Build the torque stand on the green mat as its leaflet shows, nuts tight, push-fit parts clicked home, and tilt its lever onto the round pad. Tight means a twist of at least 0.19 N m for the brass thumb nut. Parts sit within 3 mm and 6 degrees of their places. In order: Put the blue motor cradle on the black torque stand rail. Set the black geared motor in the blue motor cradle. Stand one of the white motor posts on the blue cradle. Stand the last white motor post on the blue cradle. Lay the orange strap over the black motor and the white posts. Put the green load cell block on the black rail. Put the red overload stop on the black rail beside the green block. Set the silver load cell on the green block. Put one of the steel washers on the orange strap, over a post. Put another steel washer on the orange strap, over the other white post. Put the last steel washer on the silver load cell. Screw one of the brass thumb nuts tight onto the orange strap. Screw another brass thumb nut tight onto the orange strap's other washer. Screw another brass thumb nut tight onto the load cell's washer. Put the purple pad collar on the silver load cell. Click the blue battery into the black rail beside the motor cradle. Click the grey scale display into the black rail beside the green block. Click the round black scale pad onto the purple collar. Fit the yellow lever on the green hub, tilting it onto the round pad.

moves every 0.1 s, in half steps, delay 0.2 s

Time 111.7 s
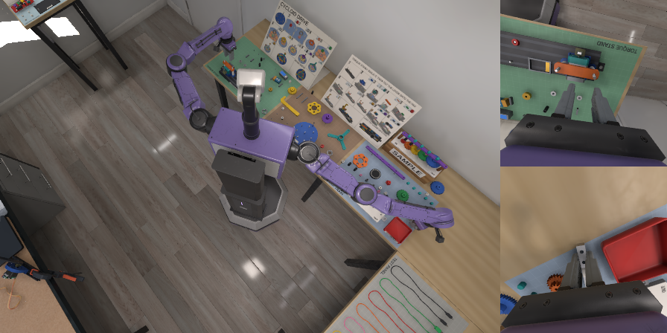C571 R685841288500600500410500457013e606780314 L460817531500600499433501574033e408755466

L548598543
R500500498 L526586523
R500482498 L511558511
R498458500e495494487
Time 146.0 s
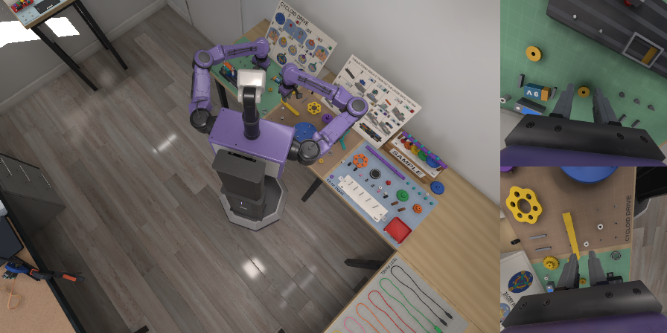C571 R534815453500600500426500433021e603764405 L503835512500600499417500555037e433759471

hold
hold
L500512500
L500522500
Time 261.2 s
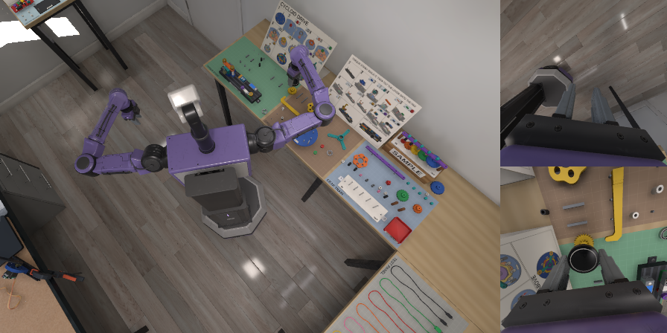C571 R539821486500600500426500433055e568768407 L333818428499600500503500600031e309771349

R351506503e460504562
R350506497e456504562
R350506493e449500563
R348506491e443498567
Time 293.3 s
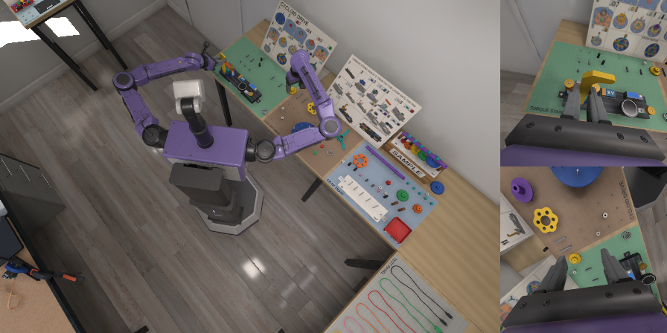C571 R544800459500600500408500461063e572761381 L447805512558563552567500426017e343756441

L516504481522500520500e515502510
L523506474529500527500
L525510470533500531500
L527512467535500534500
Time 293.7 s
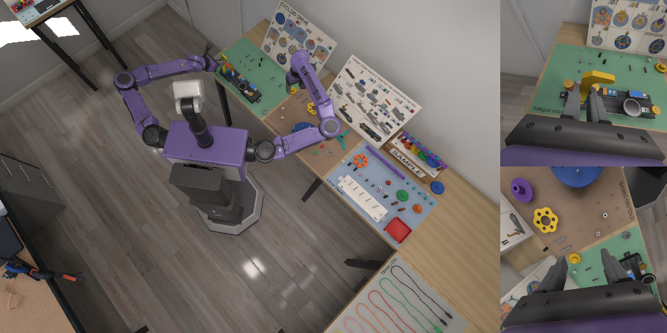C571 R544800459500600500408500461063e572761381 L449805509551562560566516427017e345756442

L527516467537502534500
L529518469539502534500
L527522469539502534500
L527524471539500536500e560506524
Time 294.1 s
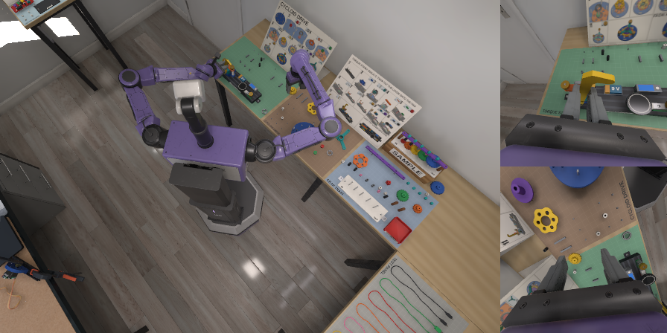C571 R544800459500600500408500461063e572761381 L453807504541557571561540432017e351755446

L525528472539500536500e564514524
L523530472539500536500
L523532474539502534500
L521534476537502534500
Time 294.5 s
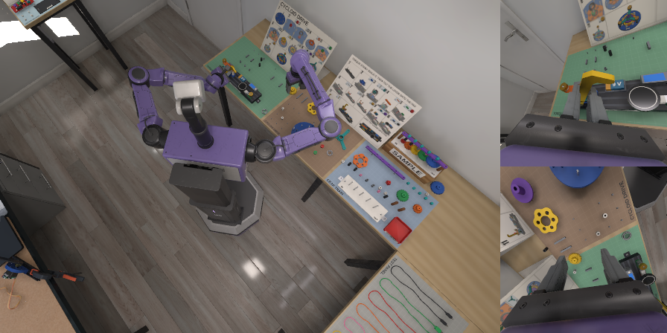C571 R544800459500600500408500461063e572761381 L458811499530546584550568446017e361756449

L518538478537502534500
L516538481537500536500e573536513
L514540483537500536500e567540511
L511538487535500534500e564544506
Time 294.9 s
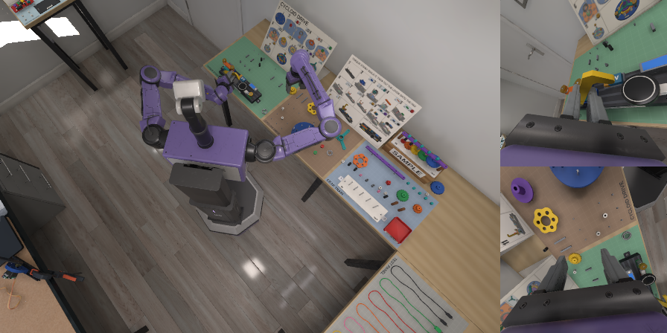C571 R544800459500600500408500461063e572761381 L461817496523532592535586462017e373760452

L509532491527500527500
L507526493520500520500
L504518496515500514500
L502514496511500511500
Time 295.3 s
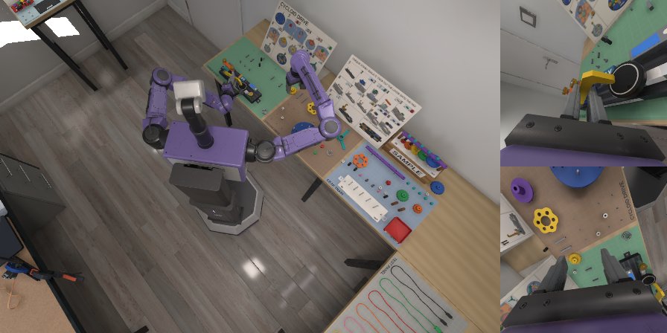C571 R544800459500600500408500461063e571761381 L462822494519520596521595477017e381766453

hold
L500506498
hold
hold
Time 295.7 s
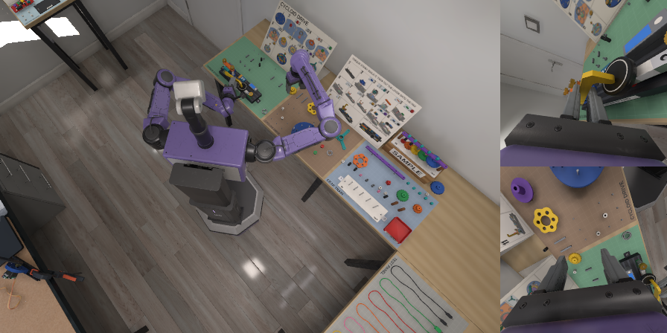C571 R544800459500600500408500461063e571761381 L463823494518516597518596480017e384768453

hold
L500500500500500500500
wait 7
L500500500500500500519
hold
hold
hold
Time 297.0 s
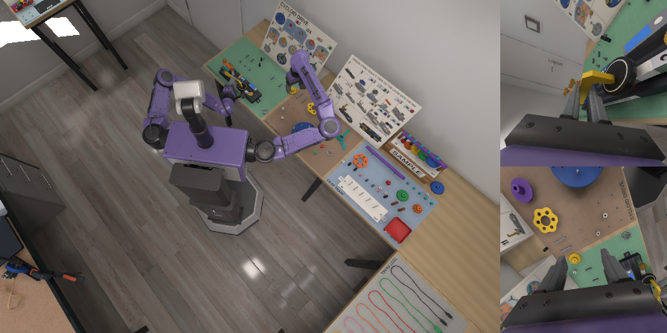C571 R544800459500600500408500461063e571761381 L463823494518517597518596480036e384768453

L498500496
L496498483502500502500
L493498467
L491494449
L488490437e488518501
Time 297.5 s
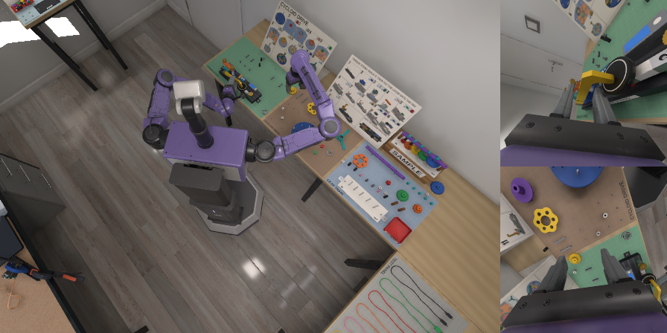C571 R544800459500600500408500461063e571761381 L462823492518516597518596481036e384768453

L487484428e486522501
L485476424500500500500e480528500
L484460420e478526500
L484450418e482528498
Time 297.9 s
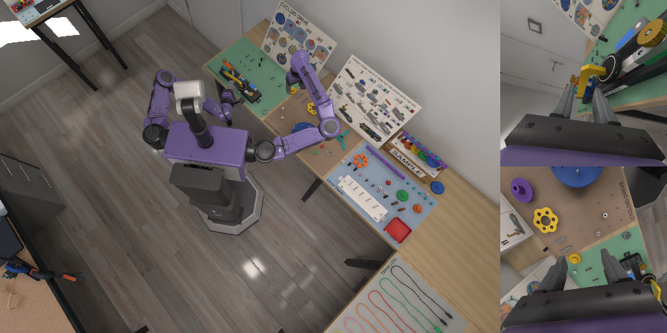C571 R544800459500600500408500461063e571761381 L460821481518516597517597480036e382771453

L487450428e486524499
L489458447e486524499
L495472467
hold
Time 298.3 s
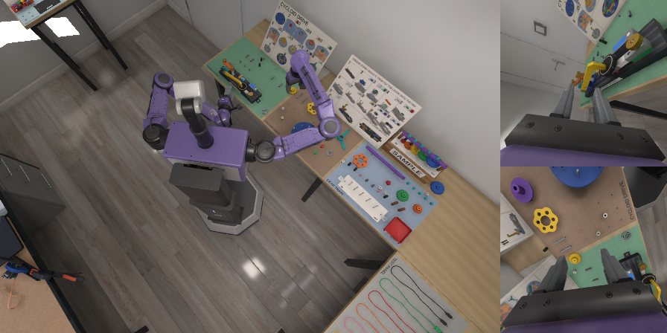C571 R544800459500600500408500461063e571761381 L458814470518517597517596480036e379775453

L498494496
hold
hold
hold
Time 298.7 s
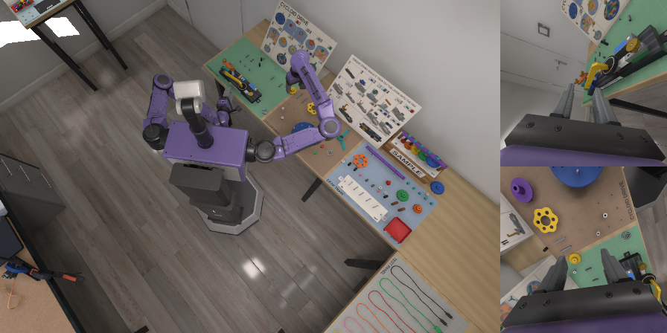C571 R544800459500600500408500461063e571761381 L458812468518516597517597480036e378776453

hold
hold
hold
hold
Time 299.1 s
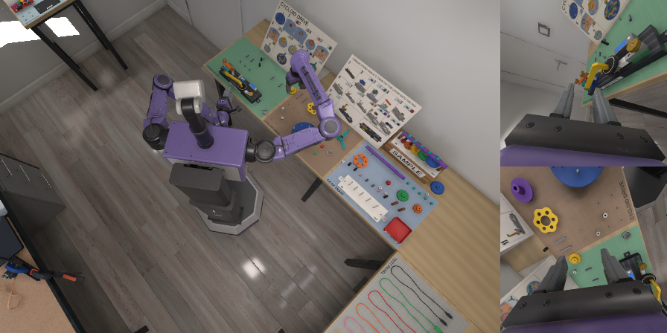C571 R544800459500600500408500461063e571761381 L458812468518516597517597481036e378776453

hold
hold
hold
hold
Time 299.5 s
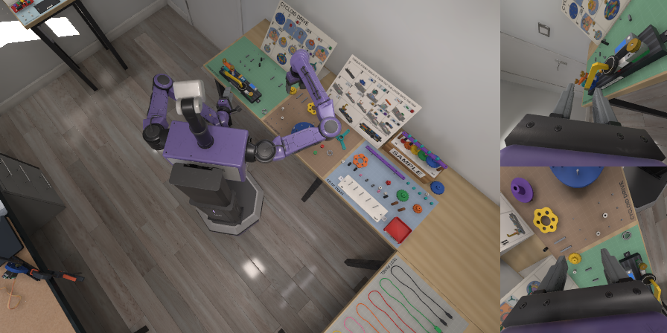C571 R544800459500600500408500461063e571761381 L458812468518516597517597481036e378776453

done
